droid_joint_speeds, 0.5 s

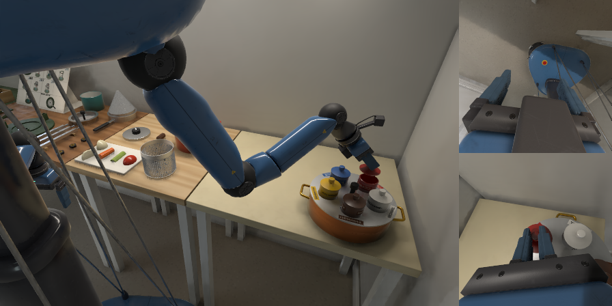R joints 61 23 96 -18 -77 -157, 315 -784 173, 4 -71 -71, -100 -6 0, 16. L joints 12 -32 138 0 -106 -12, 231 248 33, 0 0 -100, 0 -100 0, 94. Torso joints 647. Base. Camera -376 -369 627, 85 4 -53, 5 -100 1

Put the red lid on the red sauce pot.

[0.03, -0.01, -0.04, 0.01, 0.04, 0.02, 0.91, 0.00, 0.00, 0.00, 0.00, 0.00, 0.00, 0.00, 0.000, 0.000, 0.000, 0.000]
